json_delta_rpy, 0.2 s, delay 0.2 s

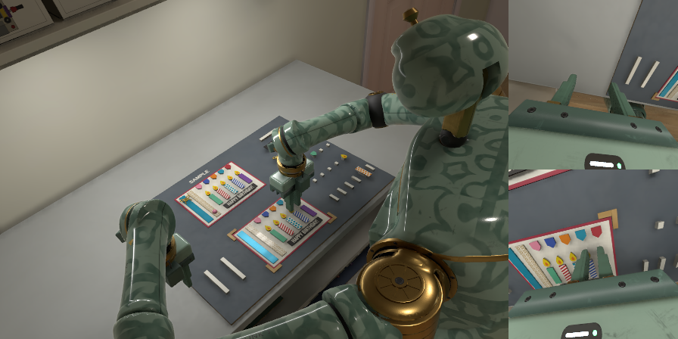R 428 -120 25, 0 0 -100, -27 -96 0, 16. L 494 270 109, 0 0 -100, -26 -96 0, 60. Base. Camera 35 591 893, 43 -60 -67, -85 -51 -8

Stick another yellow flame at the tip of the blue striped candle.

{"right": {"position": {"x": 0.0, "y": -0.2, "z": -0.3}}}
